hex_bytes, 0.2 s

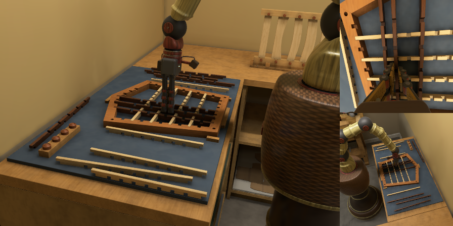R 16 481 1079, -3 99 -11, 28 11 95, 9. Base. Camera 537, 2 42 91, 100 -4 0

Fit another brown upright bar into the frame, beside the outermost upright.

7DF80381A800800800FFB800800800
